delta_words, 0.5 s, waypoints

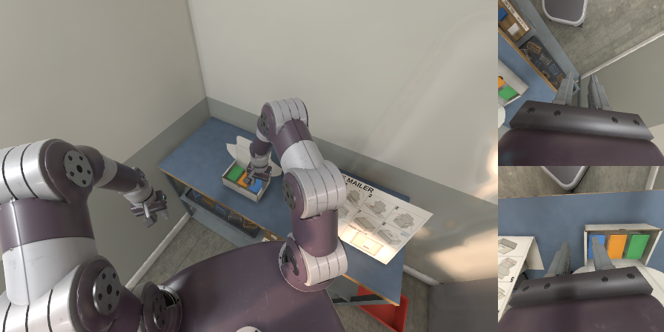R 44 738 448, 2 100 -7, -92 4 38, 40. L -320 660 269, 2 100 -4, -95 0 -30, 30. Base. Head -18 53. Camera 940, 0 80 60, 100 0 0

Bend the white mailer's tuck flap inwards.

R right 1 away 1 L right 1 tipaway 0 B558560318
